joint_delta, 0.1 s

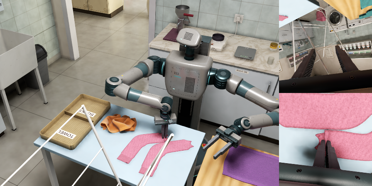R joints 97 19 -97 117 -86 83 68, 478 -15 814, 0 0 -100, 48 -88 0, 4. L joints 72 73 -69 123 -143 25 -133, 690 290 1010, 86 -48 -18, 50 86 8, 60. Torso joints 549. Base. Camera 1720 328 2092, -75 -31 -59, -38 92 0

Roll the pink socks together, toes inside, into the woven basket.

R497499499497497498498502 L500500500499501499500500
